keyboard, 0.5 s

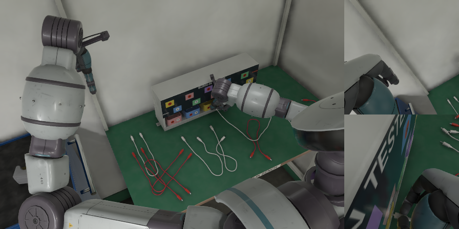R 148 1149 1102, -48 86 19, 86 41 32, 0, tips 24 45 133, 27 69 136, 9 55 84. L -327 584 742, 0 100 0, 43 0 -90, 84, tips 22 14 152, 22 -126 154, 8 -55 93. Base. Camera 1190, -6 73 68, 100 8 0

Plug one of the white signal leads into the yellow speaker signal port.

R> a3 w8 thumb 0 3 -2 index 1 -2 -2 middle 0 0 -3
